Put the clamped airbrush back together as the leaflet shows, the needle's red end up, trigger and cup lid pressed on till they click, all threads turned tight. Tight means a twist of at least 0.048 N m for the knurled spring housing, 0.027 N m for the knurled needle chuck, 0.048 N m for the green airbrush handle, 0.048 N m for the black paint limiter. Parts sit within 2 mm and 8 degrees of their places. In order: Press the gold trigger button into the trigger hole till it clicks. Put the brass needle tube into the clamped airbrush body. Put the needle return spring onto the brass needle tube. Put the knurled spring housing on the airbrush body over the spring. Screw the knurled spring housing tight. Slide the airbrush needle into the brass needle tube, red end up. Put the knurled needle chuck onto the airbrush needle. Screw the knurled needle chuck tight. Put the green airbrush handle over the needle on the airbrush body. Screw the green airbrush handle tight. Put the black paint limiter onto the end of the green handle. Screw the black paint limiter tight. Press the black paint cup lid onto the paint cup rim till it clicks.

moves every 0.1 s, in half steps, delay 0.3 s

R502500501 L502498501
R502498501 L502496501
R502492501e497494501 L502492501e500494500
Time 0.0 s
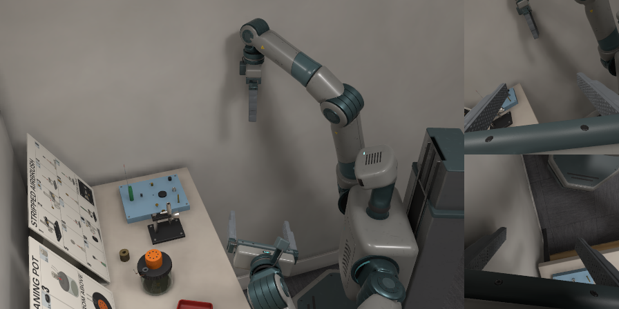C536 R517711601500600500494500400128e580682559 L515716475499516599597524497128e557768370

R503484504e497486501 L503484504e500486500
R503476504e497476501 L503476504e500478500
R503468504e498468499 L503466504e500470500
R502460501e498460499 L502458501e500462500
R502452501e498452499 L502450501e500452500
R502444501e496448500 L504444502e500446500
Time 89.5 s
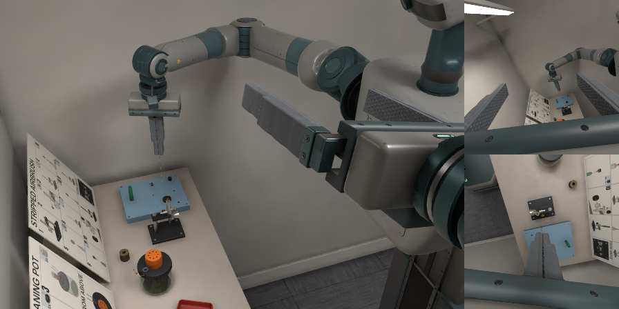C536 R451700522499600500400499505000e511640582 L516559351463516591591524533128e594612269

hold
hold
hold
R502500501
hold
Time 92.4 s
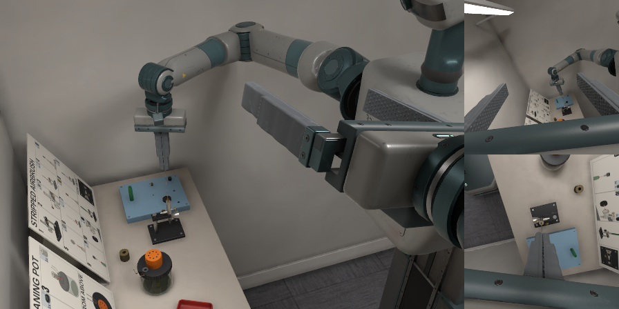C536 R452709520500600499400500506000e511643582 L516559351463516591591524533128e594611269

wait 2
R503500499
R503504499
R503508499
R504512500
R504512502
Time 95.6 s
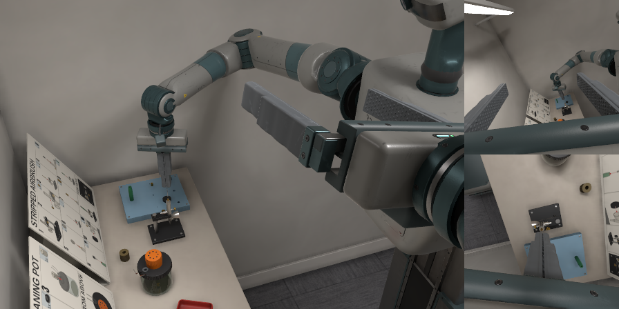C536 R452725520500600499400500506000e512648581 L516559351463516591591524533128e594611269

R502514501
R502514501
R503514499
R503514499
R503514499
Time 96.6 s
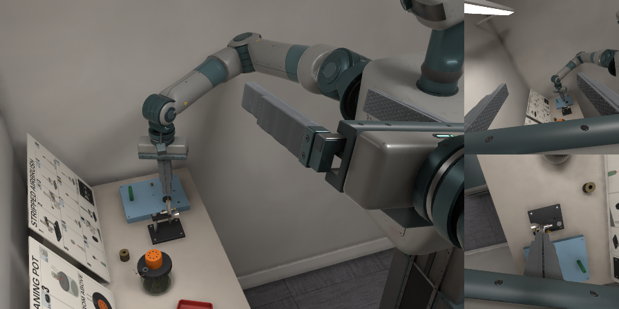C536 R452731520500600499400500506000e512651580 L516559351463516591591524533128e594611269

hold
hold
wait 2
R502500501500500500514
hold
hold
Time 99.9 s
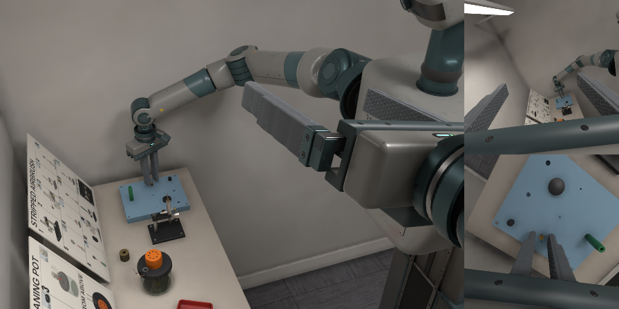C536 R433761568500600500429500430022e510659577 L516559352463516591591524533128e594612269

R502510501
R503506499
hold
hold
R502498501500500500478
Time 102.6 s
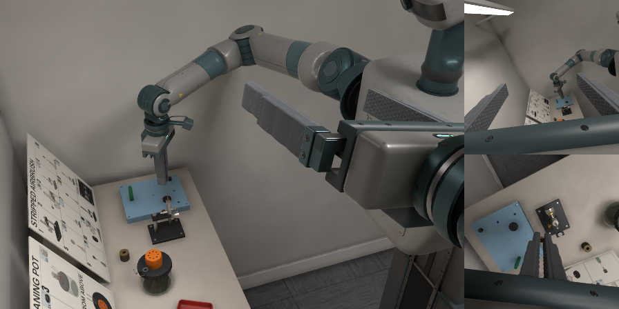C536 R450727524500600500477500403007e512647581 L516559351463516591591524533128e594612269

R505514494
hold
hold
hold
hold
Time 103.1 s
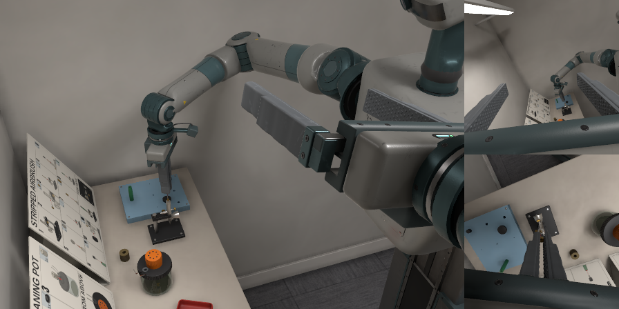C536 R452729519500600500481500402007e510650580 L516559352463516591591524533128e594611269

R502500501
R503502504
R503506504
R503506504
R503506504
R502506501
R502508501
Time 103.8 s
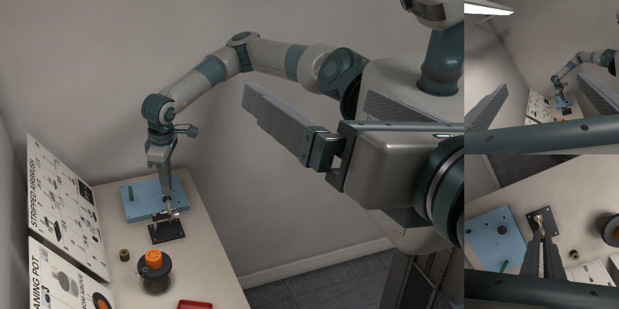C536 R452730519500600500481500402007e510650580 L516559351463516591591524533128e594612269

R502508501
R502508501
R502510501
R503512499498500499500
R503514499
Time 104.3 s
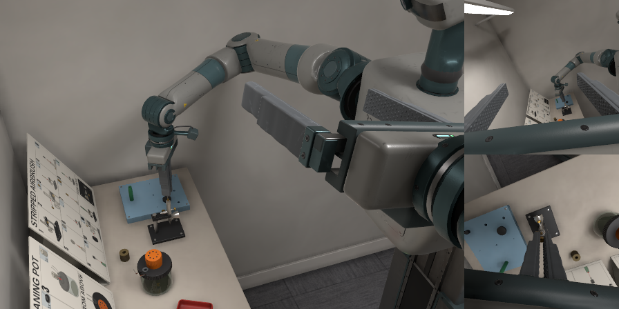C536 R452731519500600500481500402007e511651580 L516559351463516591591524533128e594612269

R502514501
R502512501500500500500
R502510501
R502508501
R502508501
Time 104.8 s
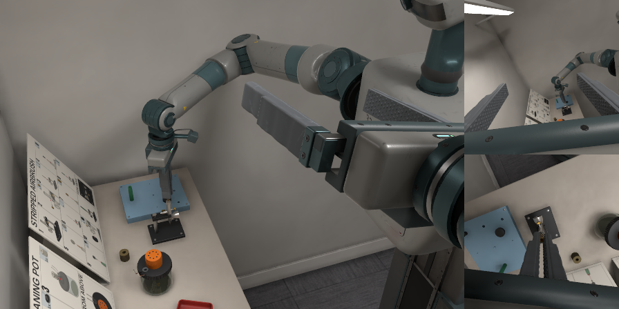C536 R452734519501600500481500402007e511652579 L516559351463516591591524533128e594611269

R502506501
R503506499
R503504499
R503504499
hold
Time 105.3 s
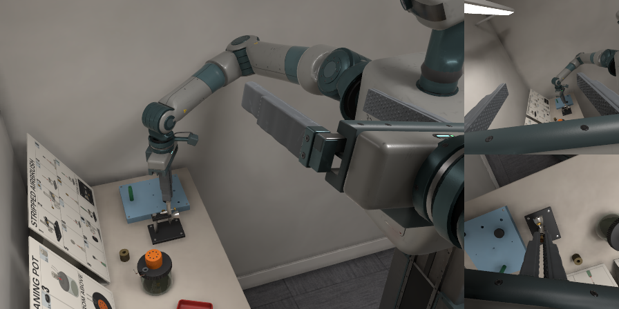C536 R452736520501600500481500402007e511653579 L516559351463516591591524533128e594611269

hold
hold
R502502501500522500500
R502502501500548500500
R502502501500584500500e498500499
R502502501500612500500
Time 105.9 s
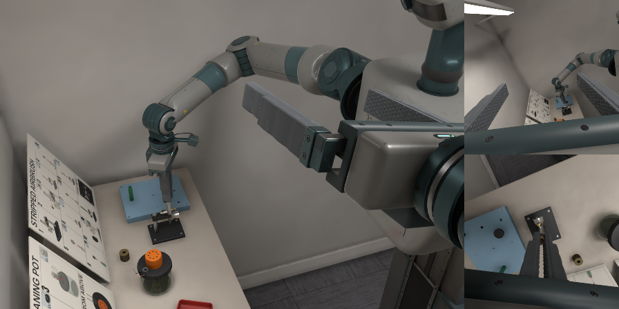C536 R452737519500600500479500402007e510653579 L516559351463516591591524533128e594612269

R502502501500630500500
R502502501500638500500
R502502501500642500500
R502502501500642500500
R502502501500644500500
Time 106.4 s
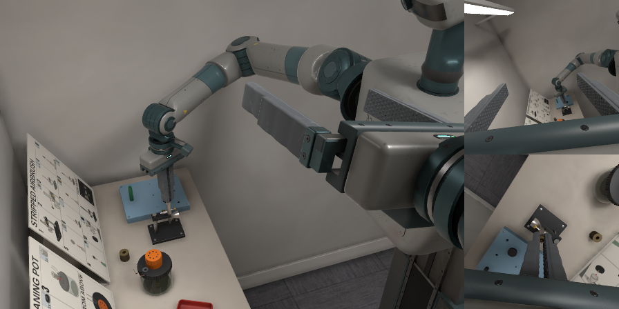C536 R452737519500600500419500441007e511653579 L516559351463516591591524533128e594611269

R502502501500644500500
R502502501500644500500
R502502501500644500500
R502502501500644500500
R502502501500644500500
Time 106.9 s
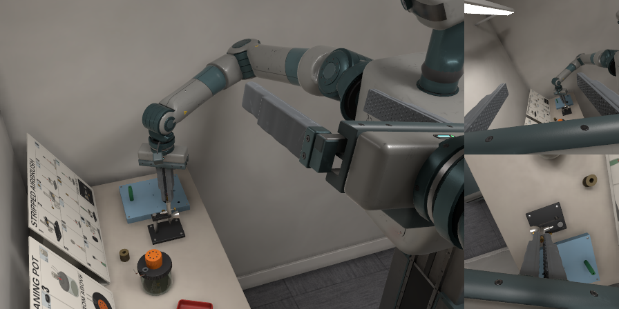C536 R452737519500600500407500535007e511655579 L516559351463516591591524533128e594611269

R502502501500642500500
R502500501500642500500
R502500501500644500500
R502500501500644500500
R503500499500644500500
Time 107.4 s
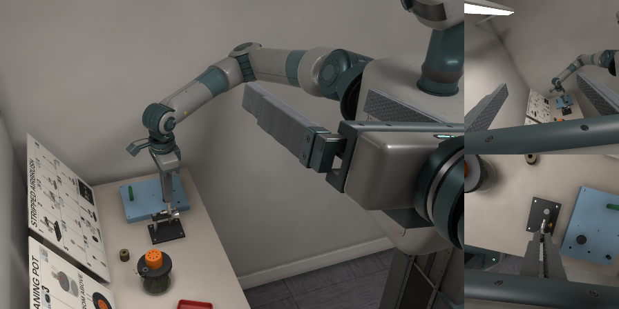C536 R452737519500600500478500598007e512658578 L516559351463516591591524533128e594611269

R503500499500642500500
R503500499500642500500
R503500499500642500500
R502500501500642500500
R502500501498638499500
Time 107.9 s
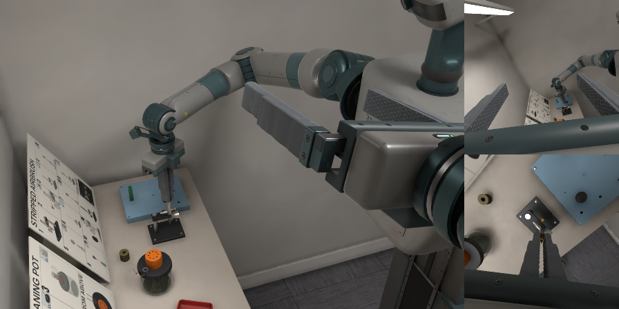C536 R452737519500600500570500571007e514661578 L516559351463516591591524533128e594611269

R502500501498620499500
R502500501500592500510
R502500501501540498507
R502500501500486500500
R502498501500434500500
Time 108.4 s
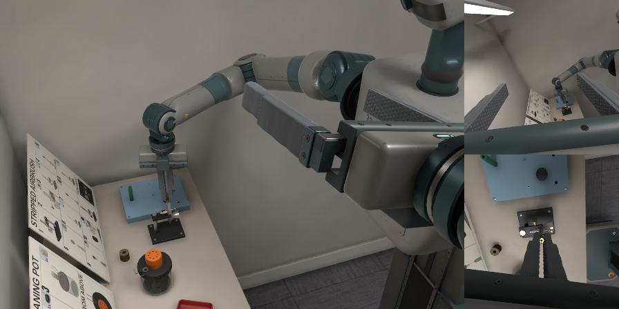C536 R452737519500600500600500491017e515666577 L516559351463516591591524533128e594611269

R503498499500396500500
R504498500500376500500
R502498501500366500500
R502498501499364502500
R502498501499362502500
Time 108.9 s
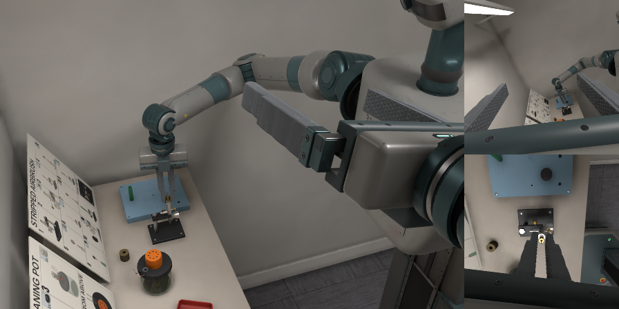C536 R452737519501600500595499530014e514664577 L516559351463516591591524533128e594611269

R502498501499362502500
R503498499500362500500
R502498501500364500500
R502498501500364500500
R502498501498362499500
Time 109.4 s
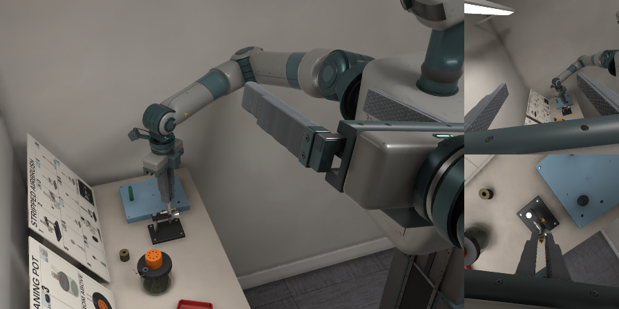C536 R452737519500600500530500595014e513660578 L516559351463516591591524533128e594611269

R502498501498362499500
R502498501500362500500
R502498501499362502500
R503498499499362502500
R503498499497362501500
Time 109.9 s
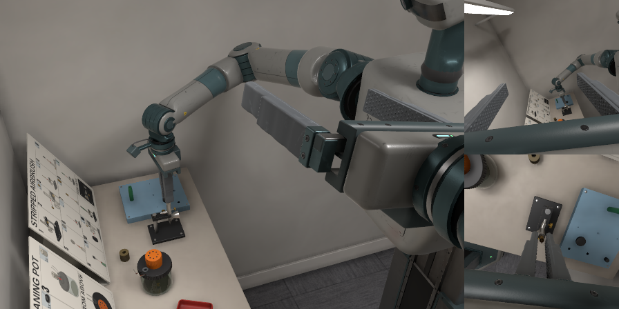C536 R452737520501600500439500579014e512657578 L516559351463516591591524533128e594611269

R502498501500362500500
R502498501500362500500
R500498500500362500500
R502498501500364500500
R502500501500364500500
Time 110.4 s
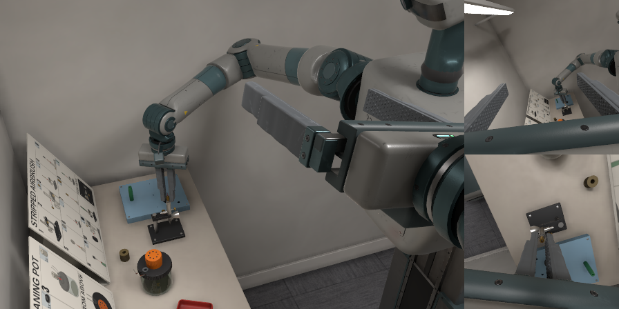C536 R452737519500600500400500495014e511654579 L516559351463516591591524533128e594611269

R502498501500362500500
R503498499500362500500
R502498501500366500500
R502498501500384500500
R502498501500408500500
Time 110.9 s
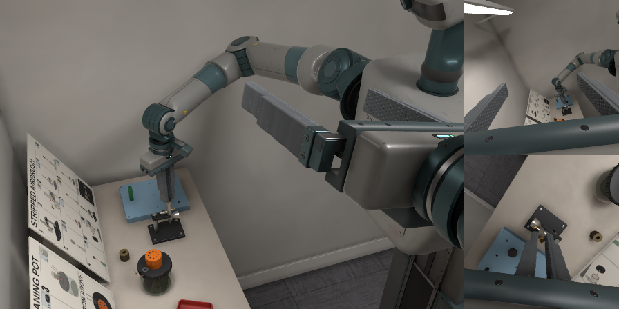C536 R452737519500600500446500416014e510653579 L516559351463516591591524533128e594611269

R502498501500442500500
R502498501500470500500
hold
hold
hold
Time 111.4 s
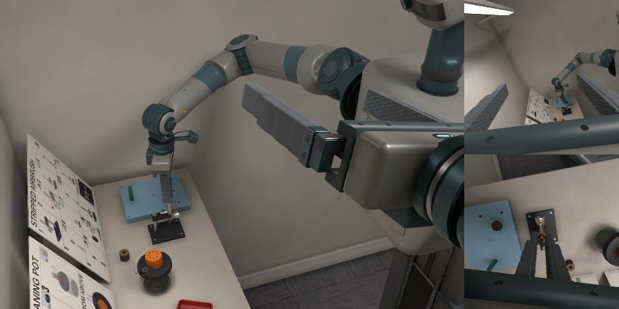C536 R452737519501600500503500400014e510652579 L516559351463516591591524533128e594611269

hold
R503498499500520500486
R503498499500546500500
R502500501500580500500
R503500499500608500500
R503500499500626500500
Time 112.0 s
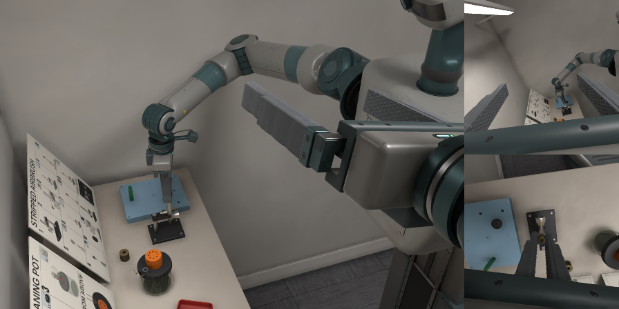C536 R452737519501600500499500400007e510652579 L516559351463516591591524533128e594611269

R503500499500634500500
R503500499500636500500
R503500499500636500500
R502500501500638500500
R502500501500638500500
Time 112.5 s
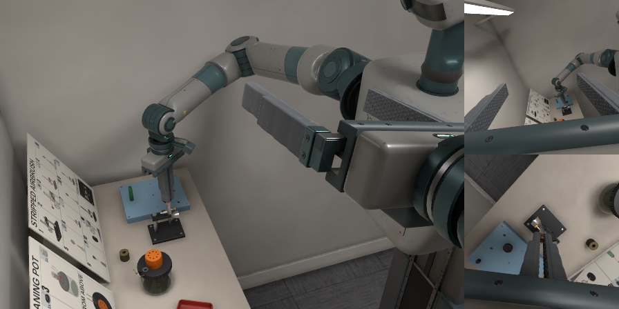C536 R452737519501600500429501429007e510653579 L516559351463516591591524533128e594611269

R502500501500638500500
R502500501500638500500
R502500501500638500500
R502500501500638500500
R502500501500638500500
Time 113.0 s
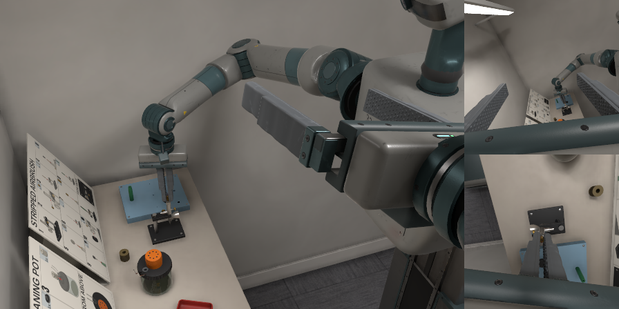C536 R452737519501600500401501517007e511655579 L516559351463516591591524533128e594611269

R502500501500638500500
R502500501500638500500
R503500499500638500500
R503500499500638500500
R502500501501636498500
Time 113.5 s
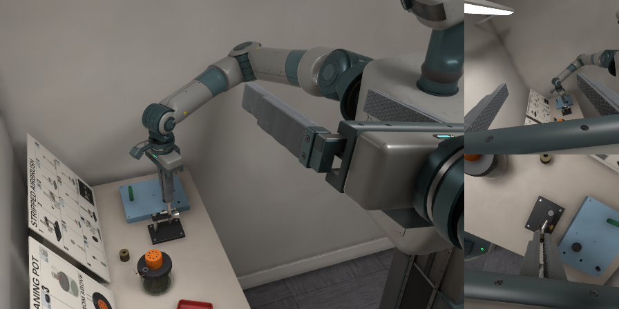C536 R452737519500600500458501591007e512658578 L516559351463516591591524533128e594611269

R502500501501636498500
R502500501501638498500
R502500501500638500500
R502500501500638500500
R502500501500638500500
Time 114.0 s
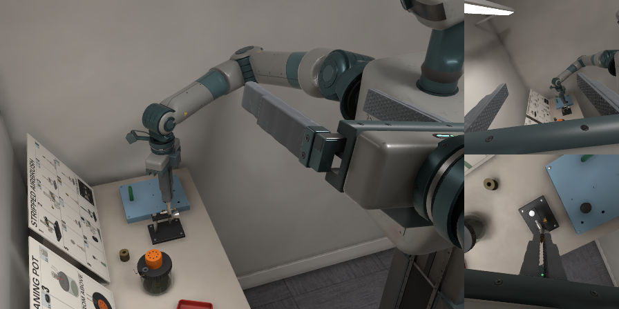C536 R452737519501600500550500587007e513661578 L516559351463516591591524533128e594611269

R502500501500634500500
R502500501501616498500
R502500501501588498510
R502500501500538500507
R502498501500486500500
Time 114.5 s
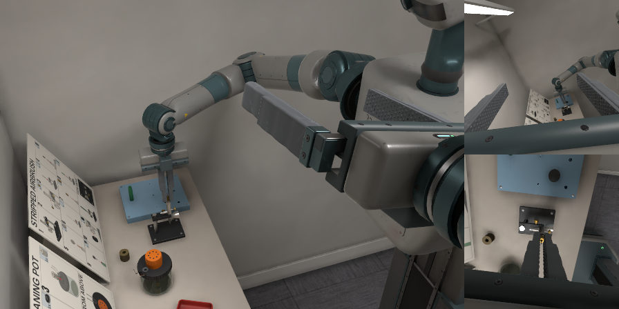C536 R452737519500600499600500510007e515665577 L516559351463516591591524533128e594611269

R503498499500432500500
R503496499500396500500
R502498501499376502500
R502498501499366502500
R502498501499364502500
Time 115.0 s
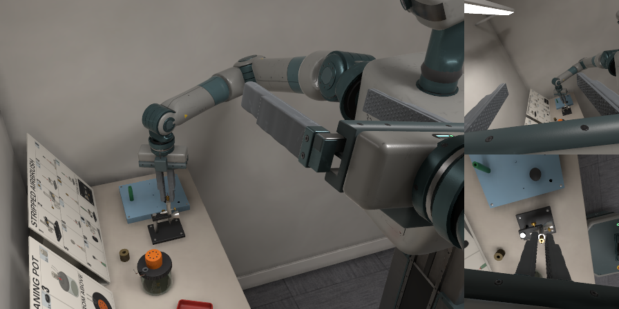C536 R452737519501600500600499505014e515665577 L516559351463516591591524533128e594611269

R502498501499362502500
R502498501499362502500
R503498499500362500500
R503498499500362500500
R502498501500364500500
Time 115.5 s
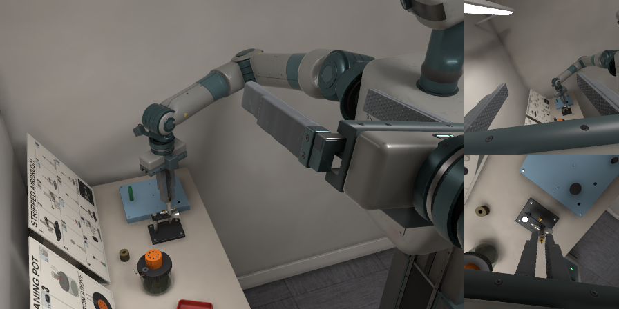C536 R452737520500600500556500583014e513660578 L516559351463516591591524533128e594611269

R502498501499364502500
R502498501499362502500
R502498501500362500500
R502498501500362500500
R502498501498362499500
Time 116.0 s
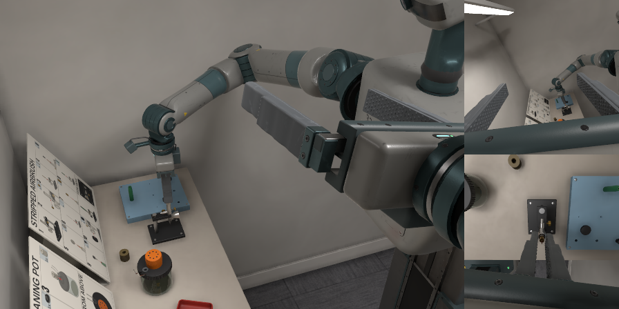C536 R452737519500600500465500594014e512657578 L516559351463516591591524533128e594611269

R502498501498362499500
R502498501500362500500
R502498501500362500500
R502498501499362502500
R503498499500362500500
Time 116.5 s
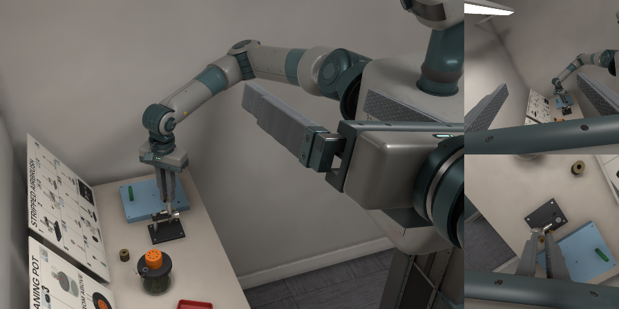C536 R452737519501600500403501524014e511655579 L516559351463516591591524533128e594611269

R503500499500362500500
R501498498500364500500
R502498501500364500500
R502498501500366500500
R502498501500384500500
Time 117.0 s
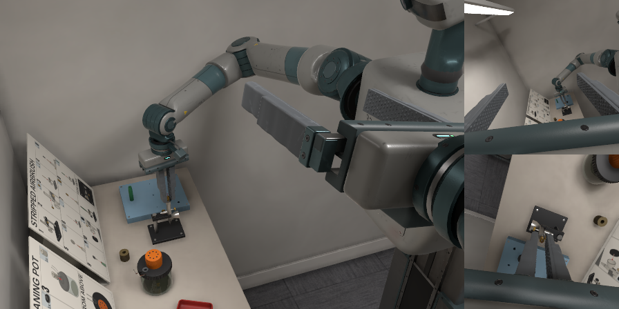C536 R452737519500600500425500434014e510653579 L516559351463516591591524533128e594611269

R502498501500408500500
R502498501500442500500
hold
R502498501500488500500
hold
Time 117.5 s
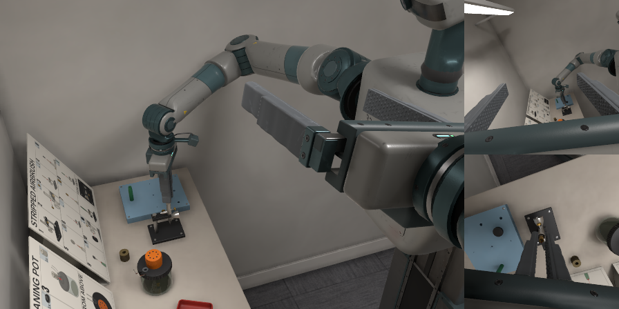C536 R452737519500600500496500400014e510652579 L516559351463516591591524533128e594611269

hold
hold
R502498501500522500486
R502498501500546500500
R503500499500580500500
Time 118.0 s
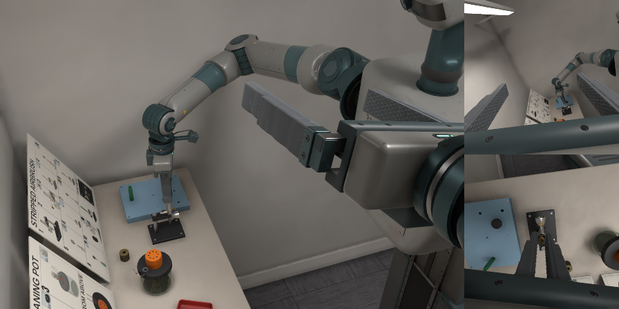C536 R452737519501600500505500400014e510652579 L516559351463516591591524533128e594611269

R502500501500608500500
R502500501500626500500
R502500501500634500500
R502500501500636500500
R502500501500636500500
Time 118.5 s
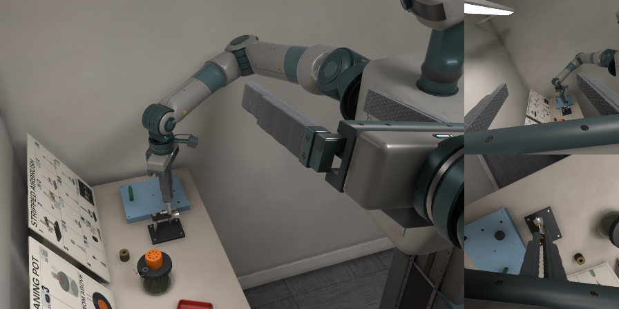C536 R452737519501600500460500408007e510653579 L516559351463516591591524533128e594611269

R502500501500638500500
R502500501500638500500
R502500501500638500500
R502500501500638500500
R502500501500638500500
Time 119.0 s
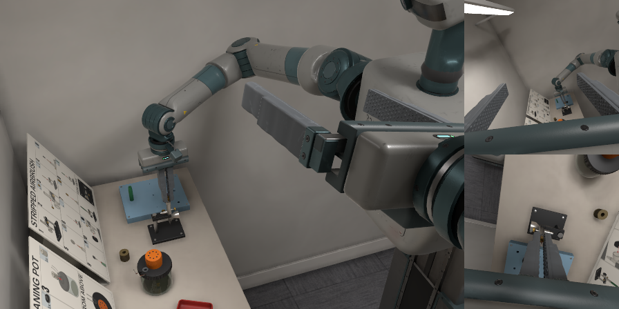C536 R452737519501600500402501479007e511654579 L516559351463516591591524533128e594611269

R502500501500638500500
R502500501501638498500
R502500501501638498500
R502500501501638498500
R502500501500636500500
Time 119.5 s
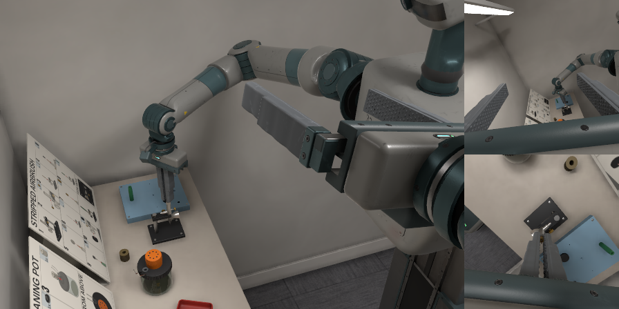C536 R452737519500600499427501568007e512657579 L516559351463516591591524533128e594611269

R502500501502636501500
R502500501502638501500
R502500501500638500500
R503500499500638500500
R503500499500638500500
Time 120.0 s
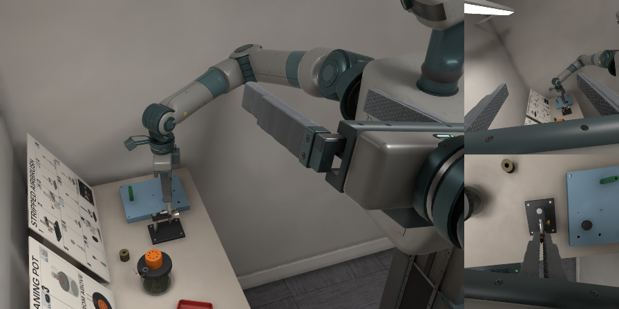C536 R452737519500600500514500599007e513660578 L516559351463516591591524533128e594611269

R503500499500638500500
R503500499500638500500
R503500499498634499500
R503500499498616499500
R503498499498588499510
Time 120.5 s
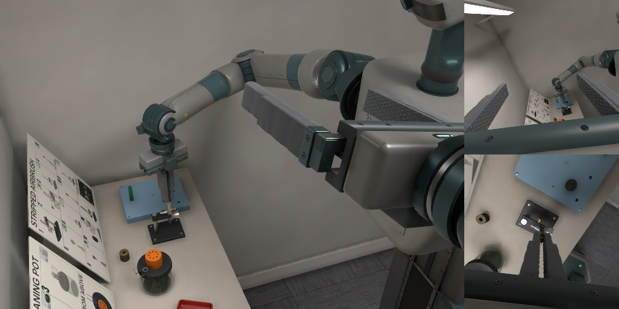C536 R452737520500600500589500545007e514664577 L516559352463516591591524533128e594611269

R503498499500536500507
R502498501500484500500
R502498501500432500500
R502498501500398500500
R502498501500376500500
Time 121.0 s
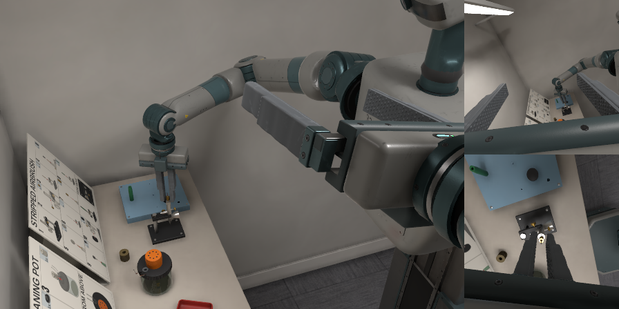C536 R452737519500600500599500485014e515666576 L516559351463516591591524533128e594611269

R502498501500368500500
R502498501500364500500
R502498501499362502500
R502498501499362502500
R502498501499362502500
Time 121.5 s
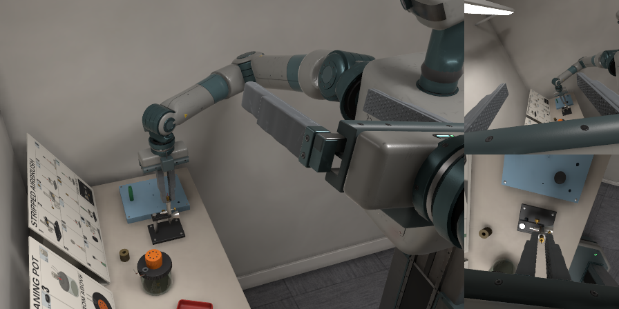C536 R452737519501600500583499556014e514662577 L516559351463516591591524533128e594611269

R502498501500362500500
R502498501500362500500
R502498501500362500500
R502498501498362499500
R503498499498362499500
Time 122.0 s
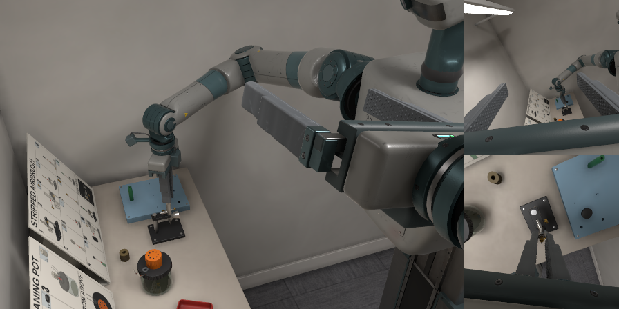C536 R452737519500600500502500600014e512659578 L516559351463516591591524533128e594611269

R502498501500364500500
R503500499499364502500
R502498501499362502500
R502498501500362500500
R502498501500362500500
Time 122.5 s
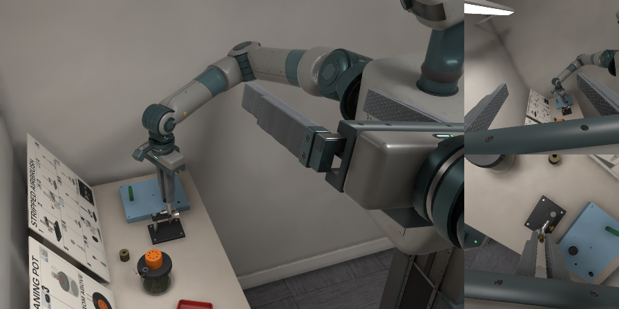C536 R452737519501600500419500559014e511656579 L516559351463516591591524533128e594611269

R502498501500362500500
R502498501498362499500
R503498499498362499500
R503498499500362500500
R502498501500362500500
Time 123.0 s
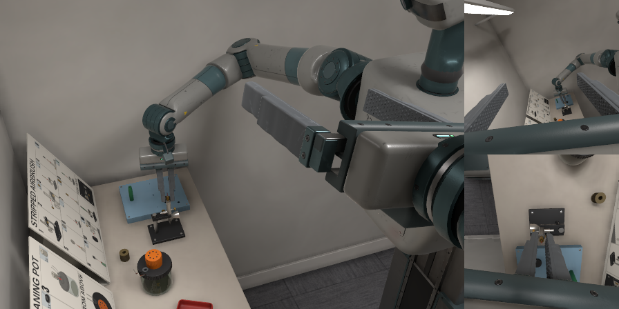C536 R452737520500600500406500467014e511654579 L516559351463516591591524533128e594611269

R502498501499366502500
R502498501499384502500
R502498501500412500486
R502498501500464500500
R502500501500516500500
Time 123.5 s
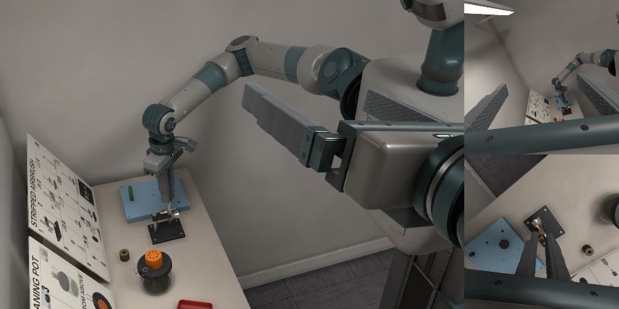C536 R452737519500600500472500404014e510652579 L516559351463516591591524533128e594611269

R502500501500568500500
R502500501500604500500
R502500501500626500500
R502500501500636500500
R502500501500640500500
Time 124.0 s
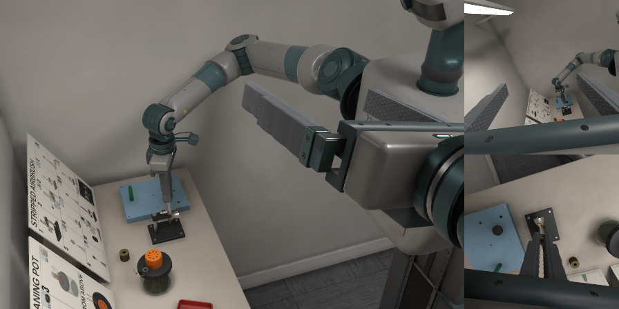C536 R452737519500600500476500403007e510652579 L516559351463516591591524533128e594611269

R502500501500640500500
R502500501500640500500
R502500501501640498500
R502500501501640498500
R502500501500640500500
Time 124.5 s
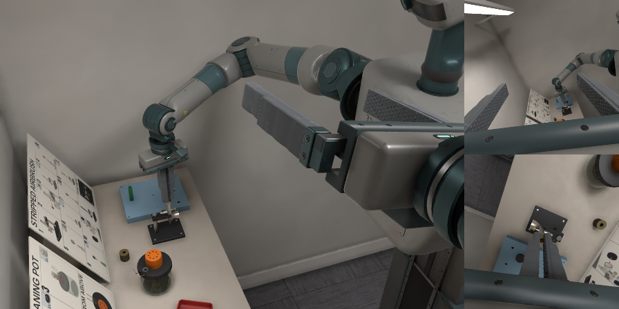C536 R452737519500600500407500462007e511654579 L516559351463516591591524533128e594611269

R502500501500640500500
R502500501500640500500
R502500501500640500500
R502500501500640500500
R502500501500640500500
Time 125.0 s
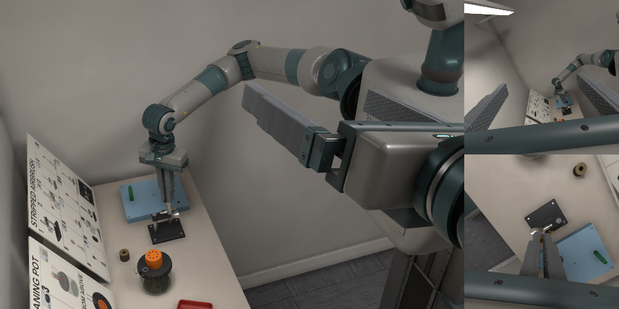C536 R452737519500600500417500556007e512656579 L516559351463516591591524533128e594611269

R502500501500640500500
R502500501501640498500
R503500499501640498500
R503500499501640498500
R503500499500636500500
